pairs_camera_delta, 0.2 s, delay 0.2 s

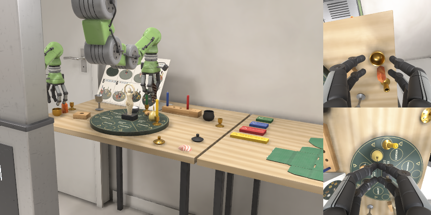R -51 -74 1787, -1 96 26, -51 22 -83, 0, tips 18 -6 147, 18 9 146, -18 8 146, -18 -6 146. L -532 -33 1920, -1 97 26, -76 -18 62, 55, tips 18 35 147, 18 -35 147, -18 -35 146, -18 35 146. Base. Camera 563, 1 -96 -27

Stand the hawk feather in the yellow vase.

R: position x=+0 y=-13 z=-3 rotation rx=+0.0 ry=+0.0 rz=+0.1 grip=+17 thumb thumb_x=+0 thumb_y=-11 thumb_z=+0 index index_x=+0 index_y=+10 index_z=+0 middle middle_x=+0 middle_y=+9 middle_z=+0 ring ring_x=+0 ring_y=-10 ring_z=+0 | L: position x=-1 y=+47 z=+12 rotation rx=+0.5 ry=+0.0 rz=+0.0 grip=-15 thumb thumb_x=+0 thumb_y=-8 thumb_z=+0 index index_x=+0 index_y=+8 index_z=+0 middle middle_x=+0 middle_y=+8 middle_z=+0 ring ring_x=+0 ring_y=-8 ring_z=+0 | base forward=+0 left=+0 turn_left=+0.0
